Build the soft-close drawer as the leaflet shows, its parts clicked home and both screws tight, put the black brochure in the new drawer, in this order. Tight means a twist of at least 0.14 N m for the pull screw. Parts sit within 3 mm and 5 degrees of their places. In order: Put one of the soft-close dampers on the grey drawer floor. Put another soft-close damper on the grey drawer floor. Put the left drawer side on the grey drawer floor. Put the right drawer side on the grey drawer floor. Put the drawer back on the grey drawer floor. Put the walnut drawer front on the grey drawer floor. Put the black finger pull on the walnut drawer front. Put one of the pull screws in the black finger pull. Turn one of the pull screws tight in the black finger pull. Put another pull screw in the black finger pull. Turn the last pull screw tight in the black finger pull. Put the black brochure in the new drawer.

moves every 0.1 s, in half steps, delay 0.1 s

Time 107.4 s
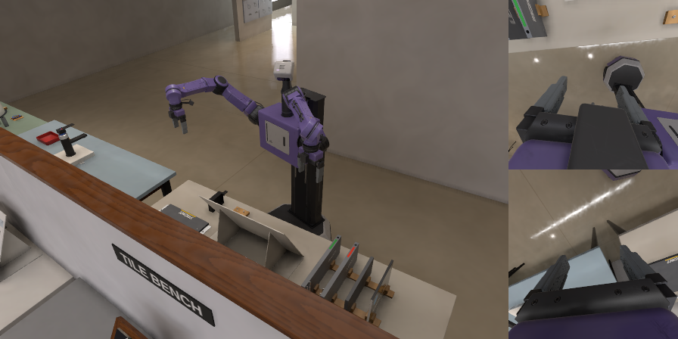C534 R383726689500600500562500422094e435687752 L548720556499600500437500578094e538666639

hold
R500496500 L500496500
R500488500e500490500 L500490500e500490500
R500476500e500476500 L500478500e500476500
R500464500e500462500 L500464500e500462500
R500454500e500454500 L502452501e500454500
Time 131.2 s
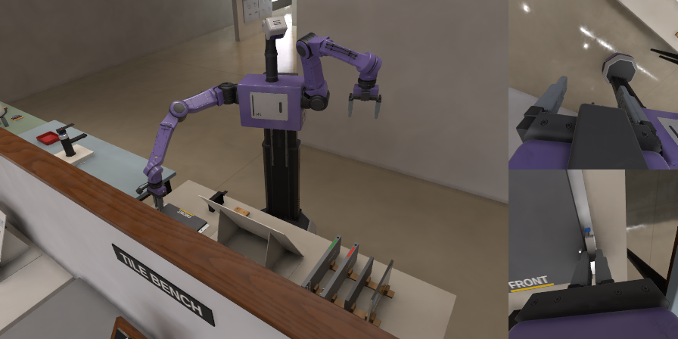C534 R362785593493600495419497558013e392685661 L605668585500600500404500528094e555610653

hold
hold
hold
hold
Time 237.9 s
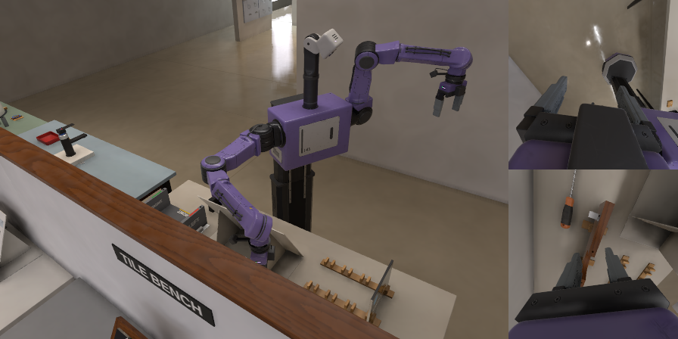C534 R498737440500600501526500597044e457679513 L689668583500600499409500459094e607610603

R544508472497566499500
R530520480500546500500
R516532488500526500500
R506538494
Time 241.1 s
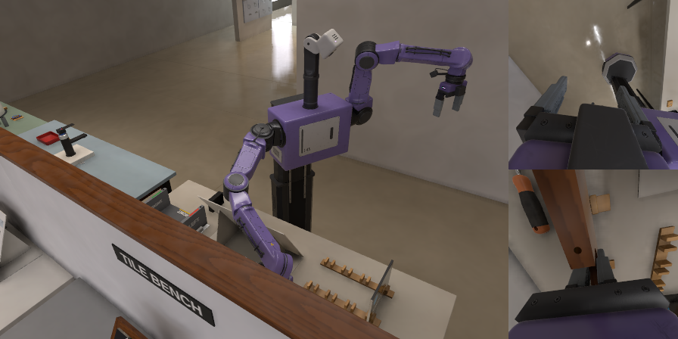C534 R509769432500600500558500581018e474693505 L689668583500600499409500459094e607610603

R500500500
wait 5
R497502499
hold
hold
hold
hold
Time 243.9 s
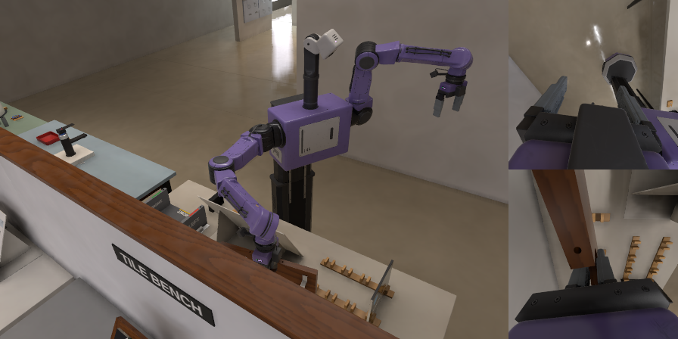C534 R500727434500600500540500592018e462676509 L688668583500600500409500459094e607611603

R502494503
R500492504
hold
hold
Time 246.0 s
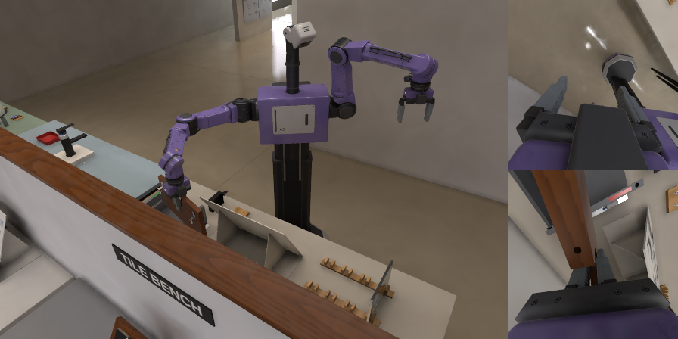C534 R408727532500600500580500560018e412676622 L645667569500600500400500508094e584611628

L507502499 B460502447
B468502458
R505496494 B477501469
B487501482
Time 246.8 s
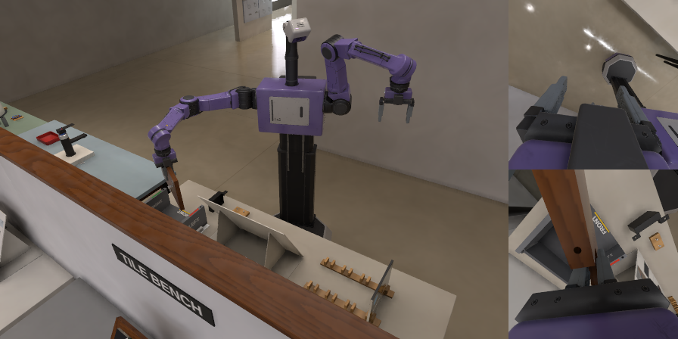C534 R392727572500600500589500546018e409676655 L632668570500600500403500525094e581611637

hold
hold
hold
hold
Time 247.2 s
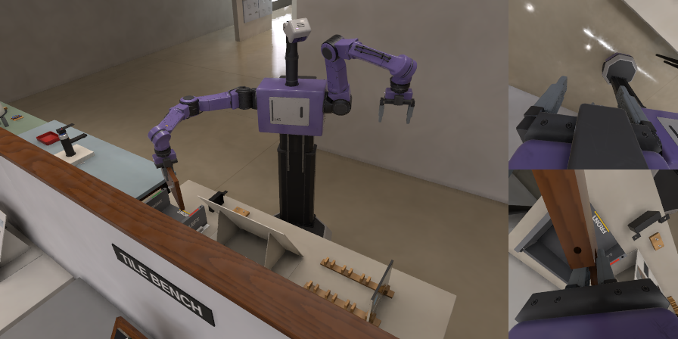C534 R391727573500600500589500546018e409676655 L632668570500600499403500525094e581610637

R486500518500484500500 B500500500
R469504542500468500500
R448514568500448500500
R439526579500440500500
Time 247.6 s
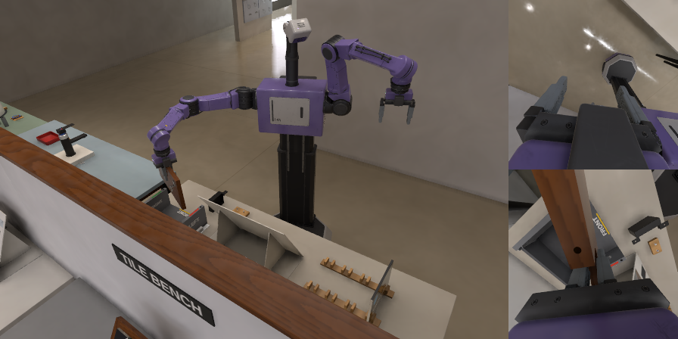C534 R388728577501600500582500557018e407676660 L632668570500600500403500525094e581610637

R446534571502446501500
R461538551501460503500
R481542527501478503500
R491542512500490500500
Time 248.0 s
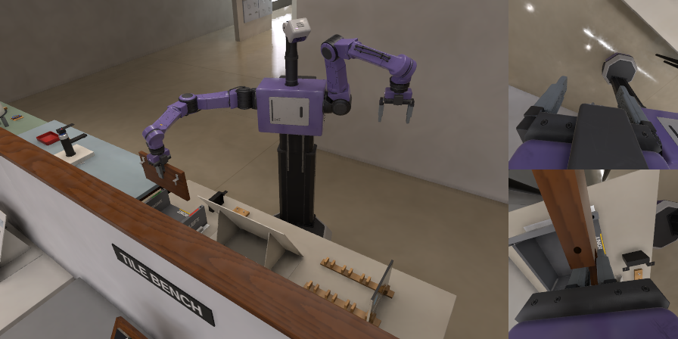C534 R379735588500600500560500580018e405678668 L631668570500600500403500525094e581610637

R499528504
hold
R501496503499500502500
hold
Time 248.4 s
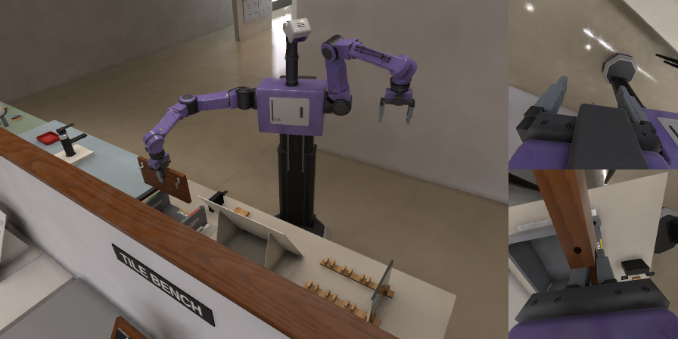C534 R378740589500600500558500582018e405679668 L632668570500600500403500525094e581610637

hold
hold
hold
R502496501500498500500
hold
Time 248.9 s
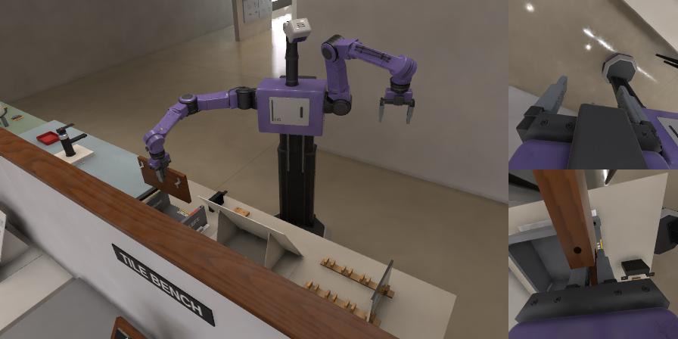C534 R378740589500600500558500582018e405679669 L632668570500600500403500525094e581610637

hold
R524494499
R549494495
R576494493
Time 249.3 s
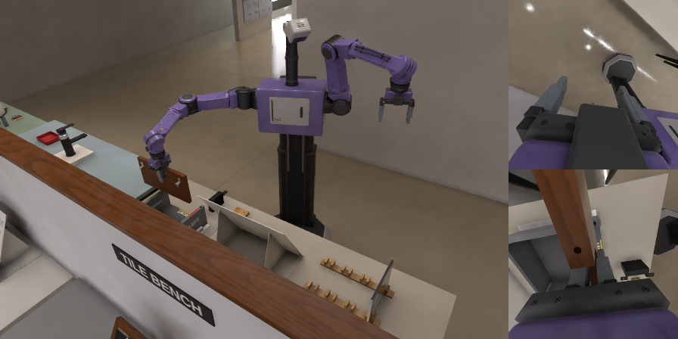C534 R380740589500600500557500582018e405679670 L632668570500600500403500525094e581610637

R589494492
R591496493
R582496493
R560502495
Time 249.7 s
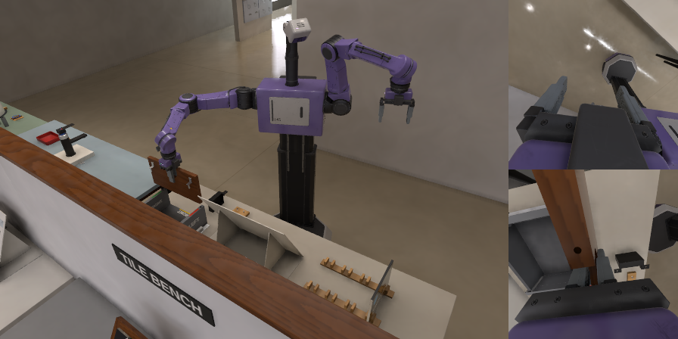C534 R395740587499600500557500582018e405679671 L632668570500600500403500525094e581610637

R538508496
R518522498
R507538498
R503562499
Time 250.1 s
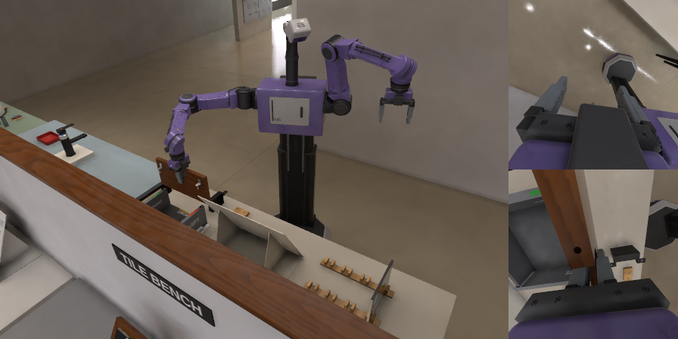C534 R402743587500600500557500582018e405680670 L632668570500600500403500525094e581610637

R501580498
R499580497
R498570495
R496552494
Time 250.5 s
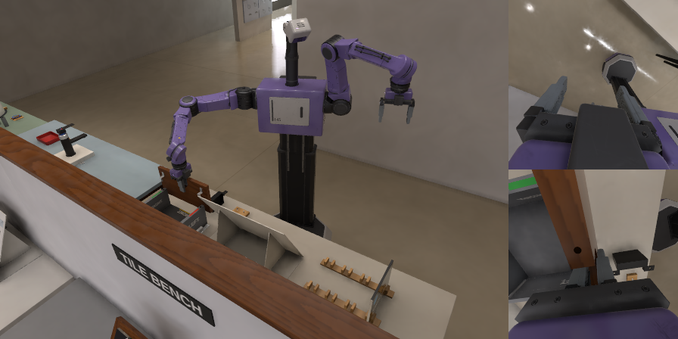C534 R402757586500600500557500582018e405683667 L632668570500600500403500525094e581610637

R496540494
R497522497e503518493
R499508497e501512496
hold
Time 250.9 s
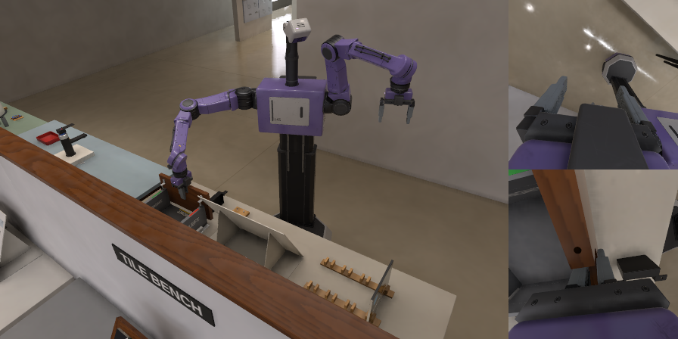C534 R401765585500600500557500582018e406686665 L632668570500600500403500525094e581610637

hold
hold
R501508503
R501520503500498500500
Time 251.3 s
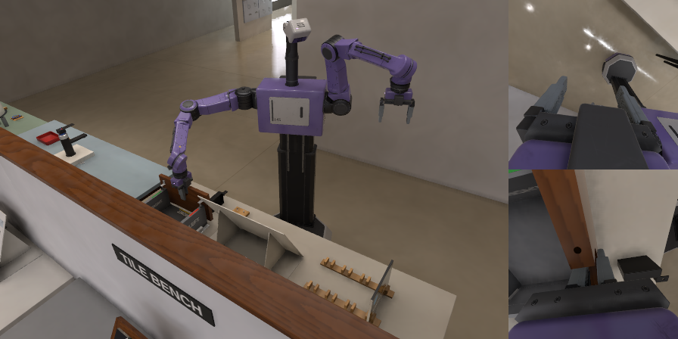C534 R401765585500600500557500582018e406686665 L632668570500600500403500525094e581611637

R501530503
R501532503
R499530502
R501526503
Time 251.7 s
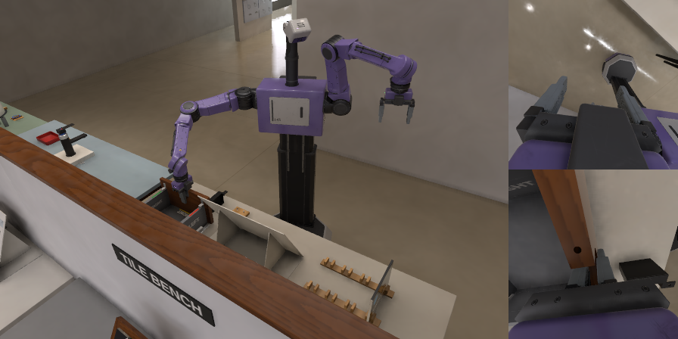C534 R401771585500600500557500582018e407688664 L632668570500600500403500525094e581611637

R501520503
hold
hold
R501504503
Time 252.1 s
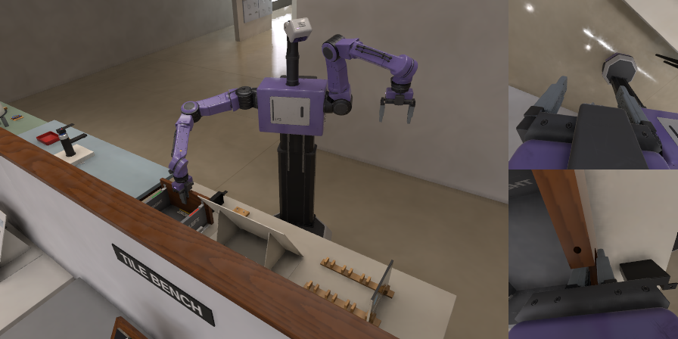C534 R401771585500600500557500582018e407688663 L632668570500600499403500525094e581610637

R501492503500500500500
R502490501
hold
hold
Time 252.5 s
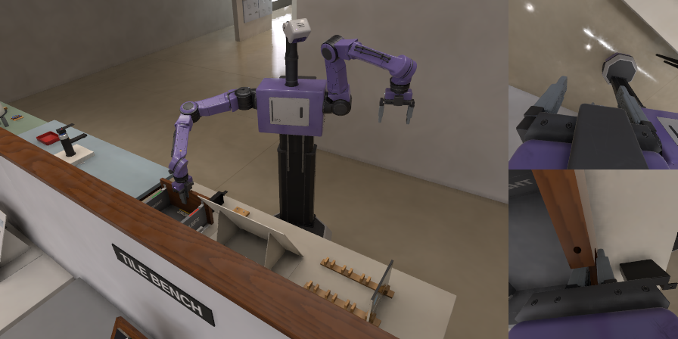C534 R401771585500600500557500582018e407688664 L631668570500600500403500525094e581611637

hold
hold
hold
R502492501500500500516
hold
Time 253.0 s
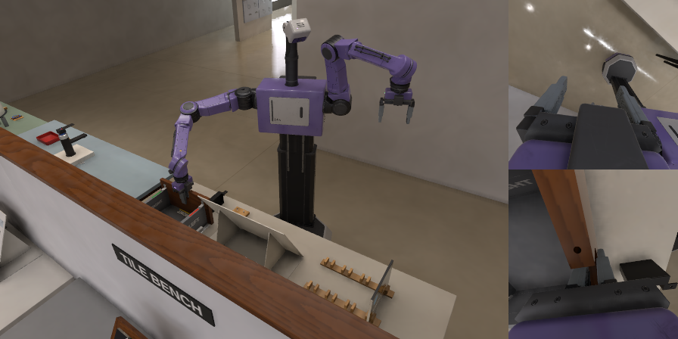C534 R401771584500600500557500582023e407688664 L631668570500600500403500525094e581611637

hold
hold
hold
hold
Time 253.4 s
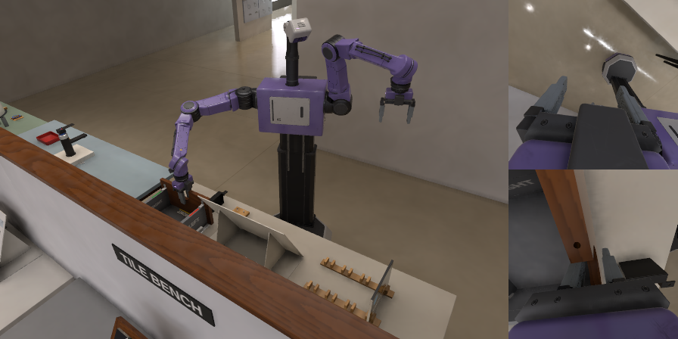C534 R401770585500600500557500582034e407688664 L632668570500600500403500525094e581611637

hold
hold
hold
hold
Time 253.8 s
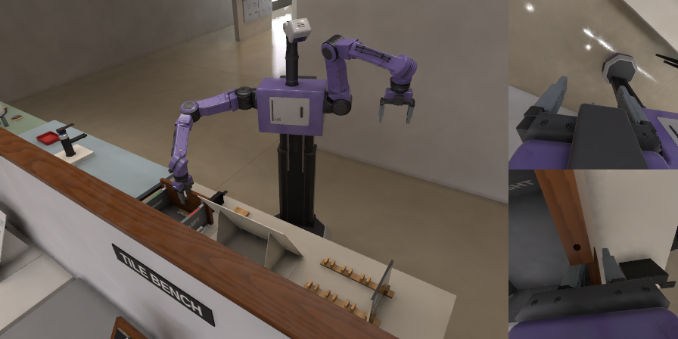C534 R401770585500600500557500582034e407688664 L632668570500600500403500525094e581611637

R498502499
R498504499
hold
hold
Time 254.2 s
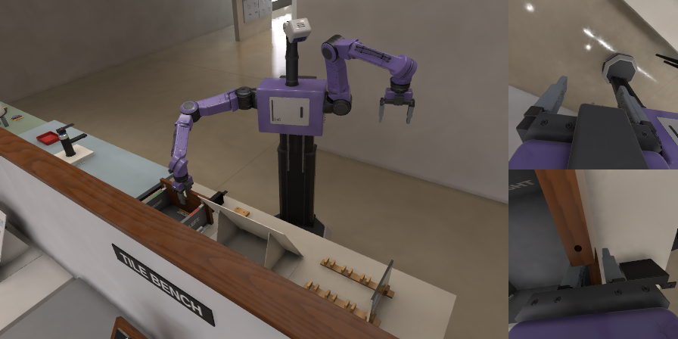C534 R401770585500600500557500582034e407688664 L632668570500600500403500525094e581611637

hold
R500474500
R500446500
R500416500
R500402500500498500500
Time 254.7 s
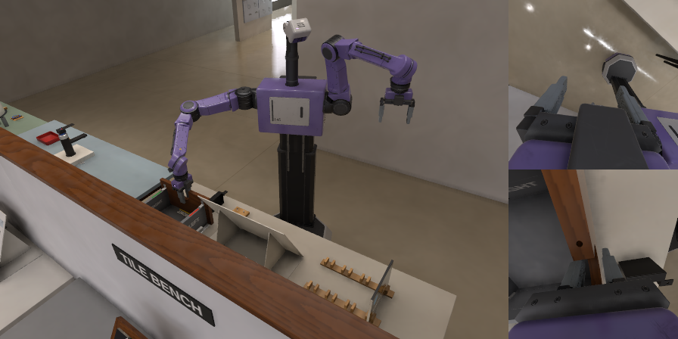C534 R401765584500600500557500582034e406685666 L632668570500600500403500525094e581611637

R502402501500492500500
R506412502500482500500
R511432504500462500500
R517452505500440500521
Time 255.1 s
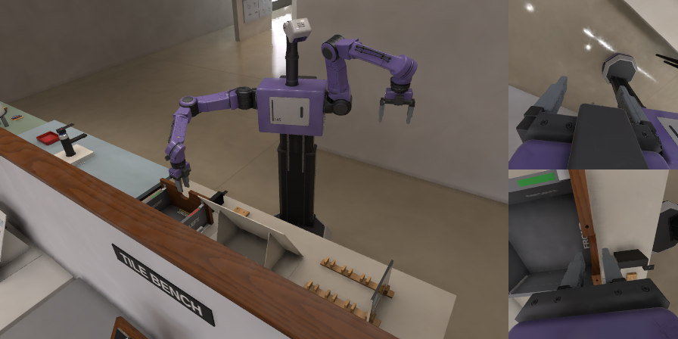C534 R401748585500600499551501586034e405681668 L632668570500600500403500525094e581611637

R523470507502422501500
R527482508502412501500
R529486509502406501500
R528488511501404498500
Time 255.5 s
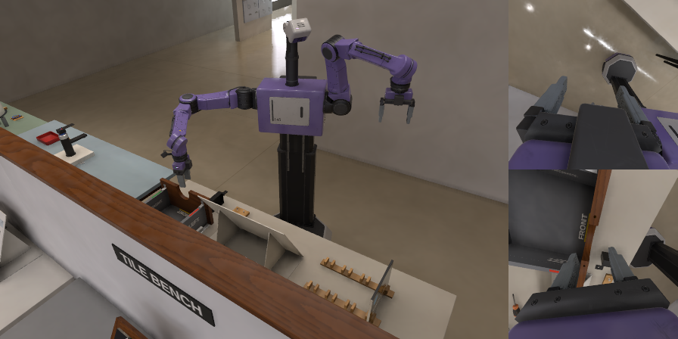C534 R405742586499600500505500600055e405679670 L632668570500600500403500525094e581611637

R528488511501404498500
R528490511500404500500
R529488509500404500500
R529488509500404500500e498500510
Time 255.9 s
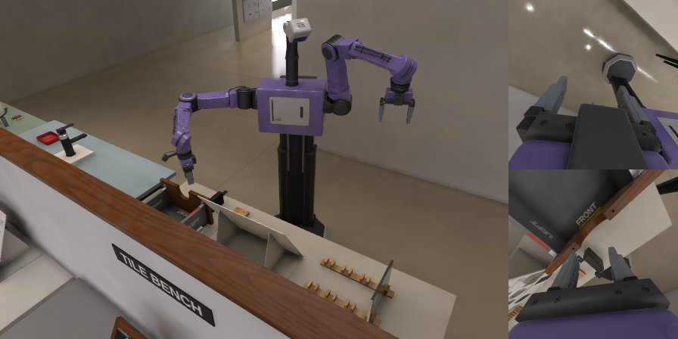C534 R411740588500600500448500585055e405677672 L632668570500600500403500525094e581611637

R529488509500406500500e499500508
R528492511500406500500e499502508
R529494509500406500500
R529500509500404500500
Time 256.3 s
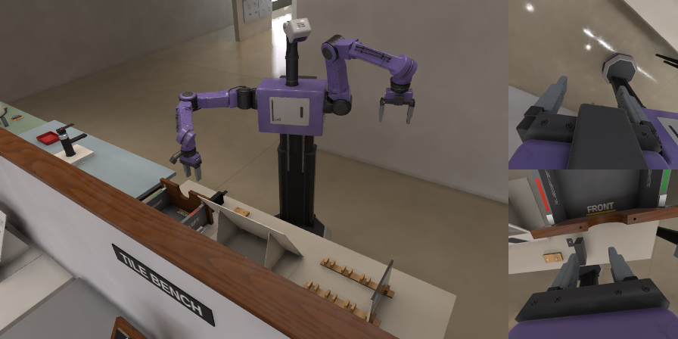C534 R416739590500600500409500541055e405677673 L632668570500600500403500525094e581611637

R527504508500404500500
R524510509503404499500
R524516509503404499500
R524522509500404500500
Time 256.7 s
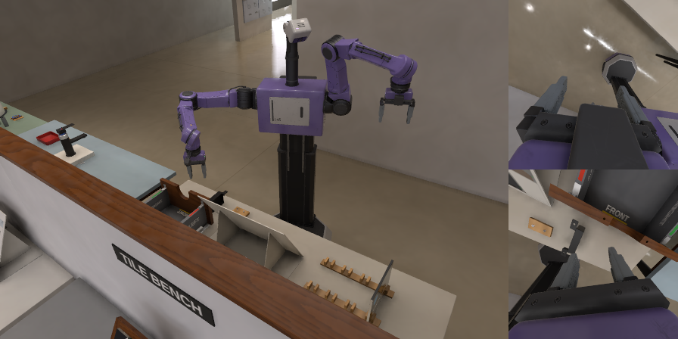C534 R420740591500600500402500482055e405677673 L632668570500600500403500525094e581611637

R525526508500406500500
R524528509500406500500
R525528508500406500500
R524530509500404500500
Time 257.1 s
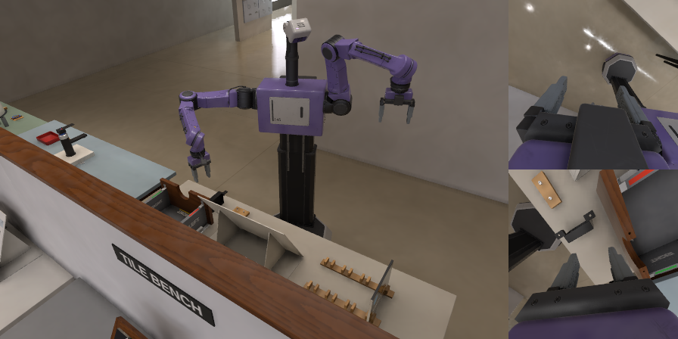C534 R425744593500600500429500430055e405677673 L632668570500600500403500525094e581611637

R523530507501404498500
R522530509501404498500
R525530508501406498500e498508499
R524530509500406500500
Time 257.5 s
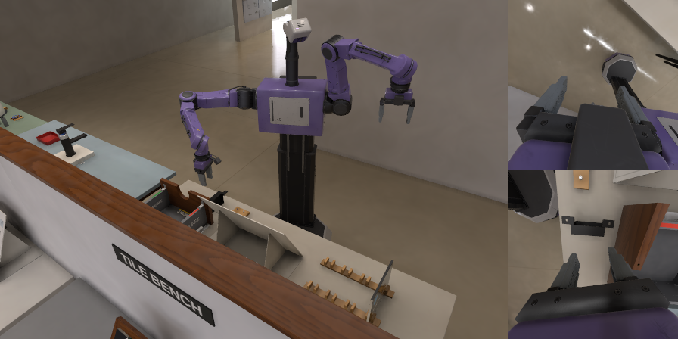C534 R429750594500600500481500402055e405677672 L632668570500600500403500525094e581611637

R524530509500404500500
R523530507500404500500
R523530507500404500500
R523530507500408500500
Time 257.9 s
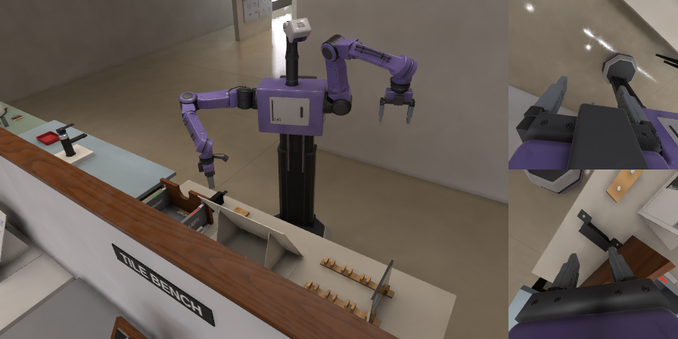C534 R433755596500600500539500408055e405678671 L632668570500600500403500525094e581610637

R520534508500416500500
R517538507500432500500
R511544504500456500500
R506546502500478500500
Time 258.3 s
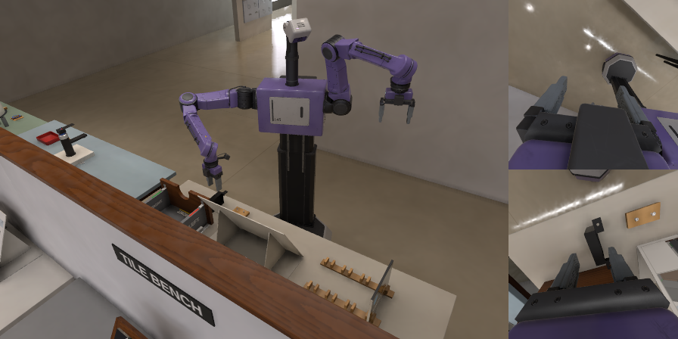C534 R437762597500600500579501438055e405679668 L632668570500600500403500525094e581610637

R502534501
hold
hold
hold
